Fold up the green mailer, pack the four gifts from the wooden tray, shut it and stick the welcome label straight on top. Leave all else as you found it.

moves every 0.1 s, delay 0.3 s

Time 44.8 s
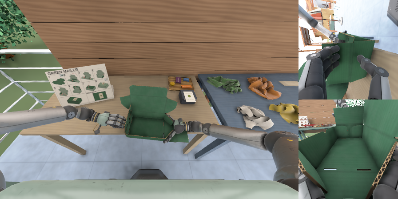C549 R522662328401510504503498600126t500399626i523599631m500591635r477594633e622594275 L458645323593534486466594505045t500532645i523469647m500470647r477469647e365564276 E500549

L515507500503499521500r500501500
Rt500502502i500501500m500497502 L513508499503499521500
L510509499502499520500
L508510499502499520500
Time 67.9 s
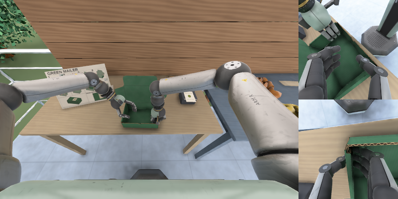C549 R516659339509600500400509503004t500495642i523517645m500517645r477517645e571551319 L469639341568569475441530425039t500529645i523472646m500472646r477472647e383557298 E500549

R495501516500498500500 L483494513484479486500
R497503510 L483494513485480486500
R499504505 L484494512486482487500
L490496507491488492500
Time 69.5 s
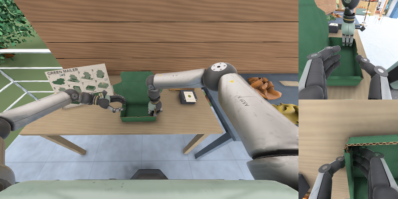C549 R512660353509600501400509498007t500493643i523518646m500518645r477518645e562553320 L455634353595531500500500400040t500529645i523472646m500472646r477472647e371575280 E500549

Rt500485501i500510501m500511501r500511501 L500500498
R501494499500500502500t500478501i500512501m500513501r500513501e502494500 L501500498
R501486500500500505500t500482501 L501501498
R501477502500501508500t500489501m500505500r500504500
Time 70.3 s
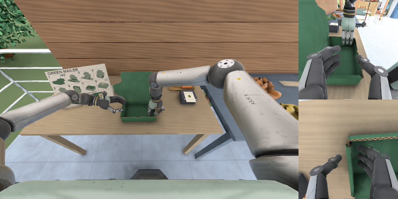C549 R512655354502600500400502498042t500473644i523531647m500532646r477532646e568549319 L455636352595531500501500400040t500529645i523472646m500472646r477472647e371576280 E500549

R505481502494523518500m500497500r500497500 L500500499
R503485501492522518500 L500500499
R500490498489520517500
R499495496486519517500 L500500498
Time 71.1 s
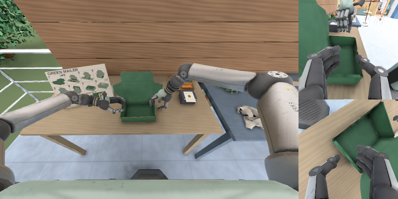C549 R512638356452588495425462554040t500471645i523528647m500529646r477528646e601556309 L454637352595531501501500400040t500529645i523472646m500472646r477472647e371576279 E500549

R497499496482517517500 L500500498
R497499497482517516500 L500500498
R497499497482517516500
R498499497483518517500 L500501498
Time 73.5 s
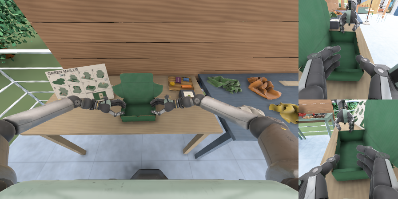C549 R506642354405532503502496600043t500469645i523530647m500530647r477530647e614590289 L454645353595532504503503400040t500529645i523472646m500472646r477471647e371578280 E500549

R522497499515477497500 L486498504522513510500
R523499499517475497500 L485501504523514511500
R523499499518475497500 L485501503523514512500
R523498498518475497500 L485501502524514512500
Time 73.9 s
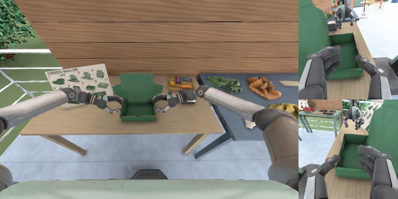C549 R512633353407535490483485597049t500466645i523533647m500533646r477534647e615581293 L450635353592540499491519402040t500529645i523472646m500472646r477471647e370570281 E500549

R523498497518475496500 L487501501522513511500e501481506
R523499497518475496500 L488501501518511510500
R523499497518475496500 L492500501513508507500
R524499497518475496500 L496501500507505504500
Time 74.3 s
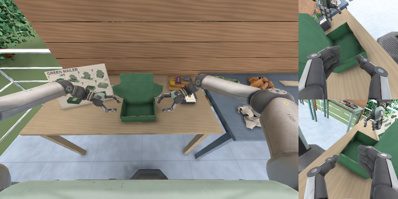C549 R522633352416544467450463578049t500466645i523533647m500533646r477533646e606566304 L443637354583555498466548419040t500529645i523472646m500472646r477472647e370562283 E500549

R524499497518475496500 L499500499503502502500
R523499497518475496500
R523499496518475496500
R523499495518476496500
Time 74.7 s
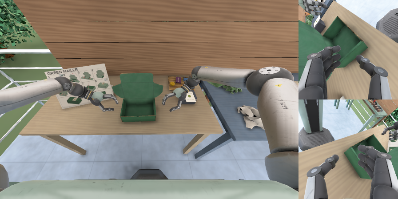C549 R533633350434559454425449543049t500466645i523533647m500533646r477533646e596550311 L439638355577564500451558435040t500529645i523472646m500472646r477472647e370557283 E500549

R523499495518476496500e489478499 L501499499
R523500495517476496500e494486499
R523500495517475496500e501489497
R523499495518475496500e510492494
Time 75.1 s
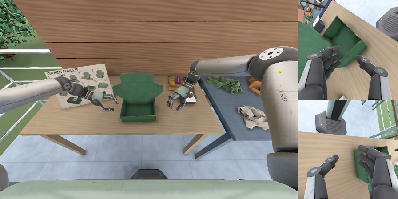C549 R543633349455575452415448498049t500466645i523533647m500533646r477533646e590536312 L439638355577564500451559436040t500529645i523472646m500472646r477472647e370556283 E500549

R523500494518476496500e517494491
R523500494517476496500e522498489
R523500494517475496500e527502486
R523499495517476497500e530506484
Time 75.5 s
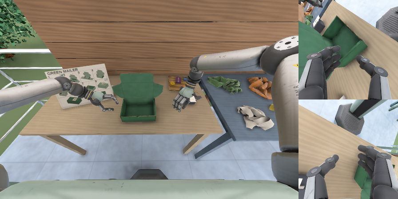C549 R553634348476589461421459455049t500466645i523533647m500533646r477533646e593530310 L439638355577564500451558436040t500529645i523472646m500472646r477472647e370556283 E500549

R523500495517476497500e531504481
R522500494516478497500e529504480
R514500496511486498500e518504487
R505500498504495499500
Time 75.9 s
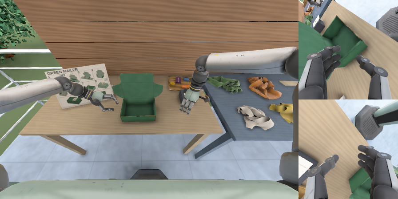C549 R563634346492598481443479421049t500466645i523533647m500533646r477533646e606530303 L439638355577564500451558436040t500529645i523472646m500472646r477472647e370556283 E500549

hold
hold
hold
hold
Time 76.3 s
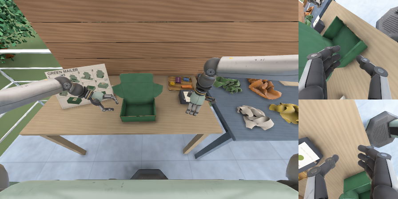C549 R569635346498600496461495408049t500466645i523533647m500533646r477533646e614531297 L439637355577564500451558436040t500529645i523472646m500472646r477472647e369557284 E500549

R501499497 L501498498
R502498497 L502498499
hold
L501499499
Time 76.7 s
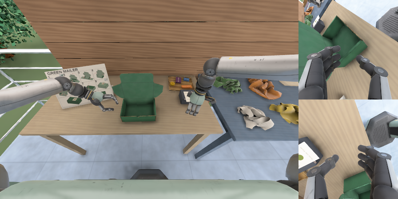C549 R569635346498600495461495408049t500466645i523533647m500533646r477533646e614531296 L439638355577564500451558436040t500529645i523472646m500472646r477472647e370557284 E500549

R500500499
hold
B502498503
B507491513
B515481526
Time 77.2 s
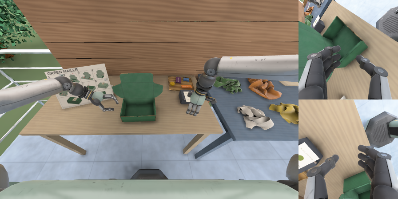C549 R570634345498600495461495408049t500466645i523533647m500533646r477533646e614531296 L439637355577564500451558436040t500529645i523472646m500472646r477472647e370557284 E500549

B523471539
B530462550
B535456558
B538454563
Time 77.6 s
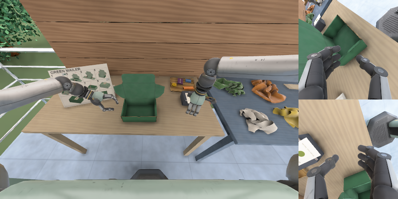C549 R570634346498600496461495408049t500466645i523533647m500533646r477533646e616531297 L440637356577564500451559436040t500529645i523472646m500472646r477472647e371557285 E500549

B541452567
B540452567
L499499499 B538455563
B534460556
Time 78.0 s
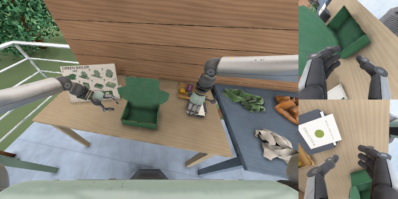C549 R570635346498600495461495408049t500466645i523533647m500533646r477533646e614531297 L439637356576565500451558436040t500529645i523472646m500472646r477472647e369557284 E500549

B529465548
B521473537
B513483524
B506492511
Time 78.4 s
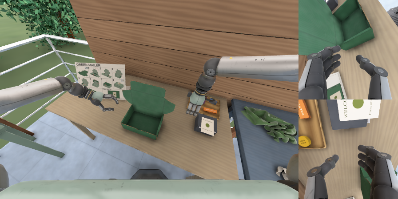C549 R569635345498600495461494408049t500466645i523533647m500533646r477533646e614531300 L439637355576564500451558435040t500529645i523472646m500472646r477472647e370556282 E500549

hold
hold
hold
hold
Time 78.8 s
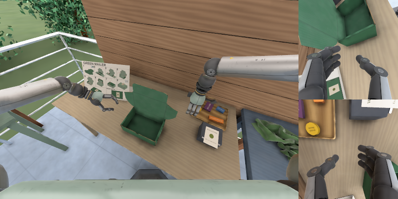C550 R569635344498600495461494408049t500466645i523533647m500533646r477533646e614531295 L439637355576564500451558435040t500529645i523472646m500472646r477472647e369556282 E500549

hold
hold
hold
hold
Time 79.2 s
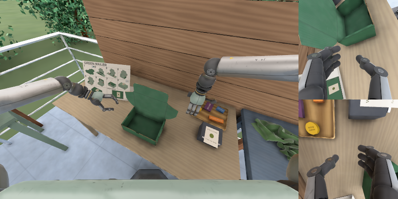C549 R570634345498600495461495408049t500466645i523533647m500533646r477533646e615531296 L439637355577564500451558436040t500529645i523472646m500472646r477472647e370556284 E500549

hold
R520502498
R541505497501500500500e520509484
R550507496e524513480
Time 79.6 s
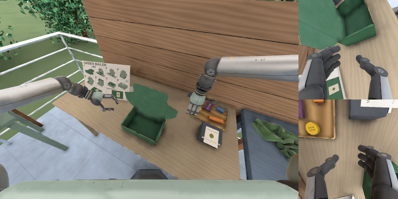C549 R570634345498600495461495408049t500466645i523533647m500533646r477533646e614531296 L439637355577564500451558436040t500529645i523472646m500472646r477472647e370556284 E500549

R550507496501500499500e521512481
R548506497502500499500
R547506497
R547506497501501499500
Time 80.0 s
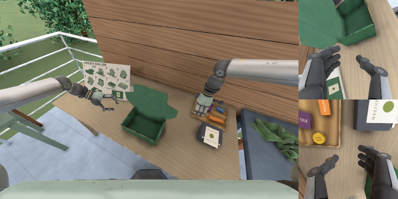C549 R584636344498600496461495408049t500466645i523533647m500533646r477533646e622534290 L439637355577564500451558436040t500529645i523472646m500472646r477472647e370556283 E500549

R547506497501501499500
R546506496501500499500e510511488
R543508496501500499500
R536511497
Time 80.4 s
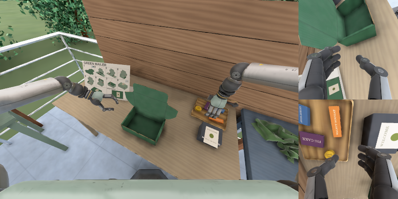C549 R602639344498600498460497408049t500466645i523533647m500533646r477533646e629538281 L439637355577564500451558436040t500529645i523472646m500472646r477472647e370556284 E500549

R528513498501500499500e504513496
R514509499e502512499
R505503498
hold
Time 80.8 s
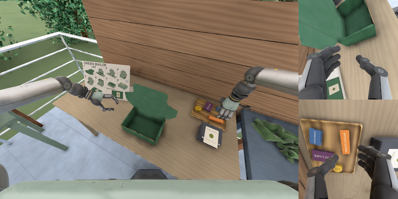C549 R623644343499600499460499408049t500466645i523533647m500533646r477533646e633542276 L439637355576564500451558436040t500529645i523472646m500472646r477472647e369557284 E500549

hold
hold
hold
R499499500
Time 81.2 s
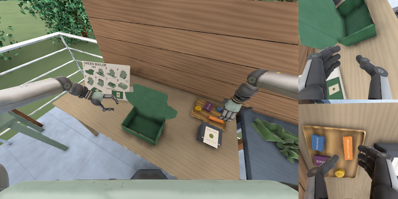C549 R627646343500600500460500408049t500466645i523533647m500533646r477533646e634545275 L439638355576564500451558436040t500529645i523472646m500472646r477472647e369557284 E500549

R498499501
hold
hold
hold
R497515501500502500500
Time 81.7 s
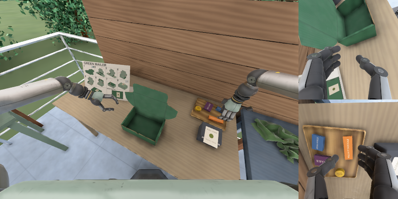C549 R627646343500600500460500408049t500466645i523533647m500533646r477533646e634545275 L439638355577564500451558436040t500529645i523472646m500472646r477472647e369557284 E500549

R495530504500503500500
R496534504
R497529502501501499500e494518509
R499522499
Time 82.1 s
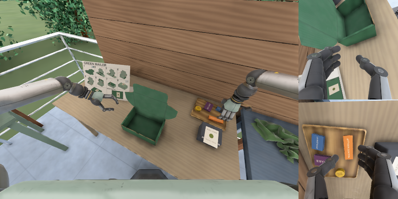C549 R626649344500600500459500409049t500466645i523533647m500533646r477533646e634546277 L439637355577564500451558436040t500529645i523472646m500472646r477472647e370557284 E500549

R500515498501501500500
R500506499
hold
R499500500
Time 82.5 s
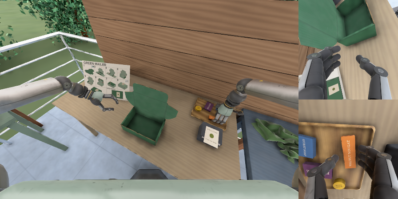C549 R625662345500600500457500410049t500466645i523533647m500533646r477533646e631552280 L439637355576564500451558435040t500529645i523472646m500472646r477472647e369556283 E500549

hold
Rt500502500i500498500m500499500r500499500
R500499499t500505500i500495500m500495500r500495500
R500498499
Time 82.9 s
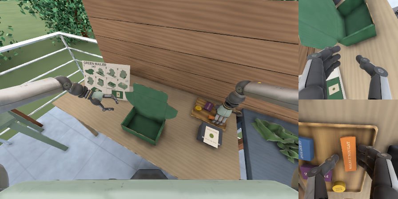C549 R625663345500600500456500410049t500466645i523533647m500533646r477533646e631553281 L439637355577564500451558436040t500529645i523472646m500472646r477472647e369556284 E500549

Rt500505500i500495500m500495500
Rt500505500i500495500m500495500r500495500
Rt500505500i500495500m500495500
Rt500505500i500495500m500495500r500496500
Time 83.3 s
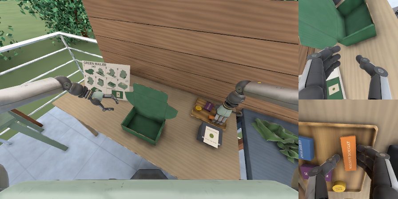C549 R625663345500600500456500410042t500469645i523529647m500529646r477530646e631553281 L439637355577564500451558435040t500529645i523472646m500472646r477472647e369556284 E500549

Rt500505500i500495500m500495500r500496500
Rt500505500i500495500m500495500r500496500
Rt500499500i500500499m500501500r500496500
Rt500507498i500497499m500497499r500498499
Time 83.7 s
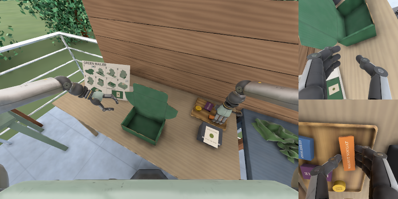C549 R625663345500600500456500410032t500474645i523524647m500524647r477525646e631553280 L439637355577564500451558436040t500529645i523472646m500472646r477472647e369556284 E500549

Rt500515495i500493498m500493498r500495498
Rt500521492i500490497m500490497r500492497
Ri500490497m500490497r500491498
Ri500489497m500489497r500490498
R500498499
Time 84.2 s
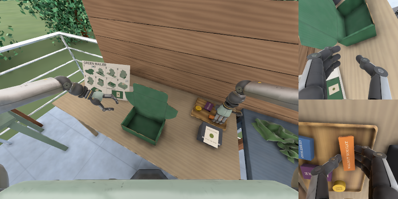C549 R625663345500600500456500410030t500476645i523523646m500523647r477524646e631553280 L439637355577564500451558436040t500529645i523472646m500472646r477472647e369556284 E500549

R500495499
R500488499
R499479499
R499467499
